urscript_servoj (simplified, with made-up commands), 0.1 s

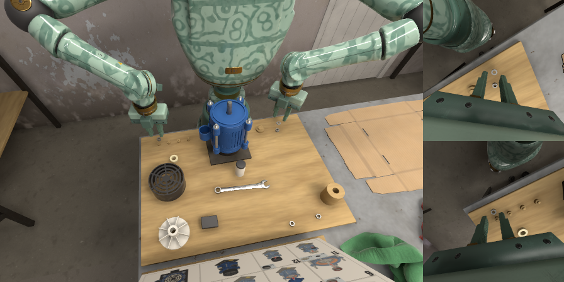R joints 90 63 -126 127 -138 71 -121, 310 -283 876, 0 1 -100, 11 99 1, 25. L joints 87 38 -127 132 -147 78 44, 266 163 873, 0 0 -100, 61 79 0, 27. Torso joints 389. Base. Camera 800 -112 1483, -59 2 -81, 7 100 -2
right: servoj([1.5682, 1.0970, -2.1927, 2.2118, -2.4067, 1.2348, -2.1125])
right: rq_move(197)
left: servoj([1.5138, 0.6651, -2.2089, 2.3115, -2.5705, 1.3587, 0.7760])
left: rq_move(193)
set_torso([0.389])
set_base([0.000, 0.000, 0.0000])

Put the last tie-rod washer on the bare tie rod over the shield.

left: servoj([1.4806, 0.6595, -2.2160, 2.2731, -2.5893, 1.3361, 0.7733])
set_base([0.000, 0.000, -0.0004])
